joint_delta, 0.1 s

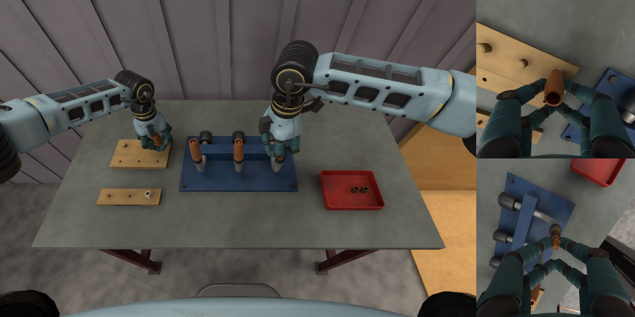R joints 85 34 -90 103 -95 89 46, 449 -91 181, 0 0 -100, -92 -40 0, 5, tips 19 -10 129, 19 10 130, -19 4 128, -19 -5 128. L joints 77 36 -99 67 -95 72 -35, 559 254 51, -1 3 -100, 39 -92 -3, 16, tips 19 15 129, 19 -17 131, -19 -4 128, -19 6 128. Torso joints 796. Base. Head 0 57. Camera 125 1 633, 55 0 -84, 0 -100 0

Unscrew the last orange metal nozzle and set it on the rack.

R506523494528503497100495t500527482i500460467m500466471r500533472 L503499495498504498499485t500472484i500544467m500535470r500466471 B500500500
